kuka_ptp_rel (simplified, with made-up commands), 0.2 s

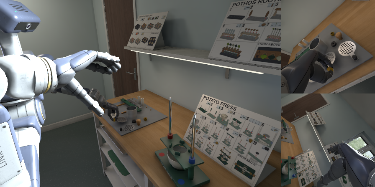R joints 81 70 -5 102 118 -102 -34, 321 -359 539, 67 23 -71, 36 73 58, 96, tips 15 -12 123, 21 106 124, 4 106 125, -13 107 122, -28 104 102. L joints 99 65 -119 112 25 -51 55, 394 363 60, -1 0 -100, -96 -29 1, 7, tips 16 -35 123, 24 -58 126, 6 -57 125, -10 -41 57, -22 -41 52. Torso joints 708. Base. Camera 300 -756 675, 24 90 -37, 96 -28 -6

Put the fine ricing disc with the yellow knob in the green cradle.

L: PTP_REL {A1 -0.62, A2 0.08, A3 0.56, A4 0.47, A5 -0.30, A6 -0.65, A7 0.03}
L: GRIP(0.0)
L: SET_ring({ring_x 0.8, ring_y -1.3, ring_z -0.6})
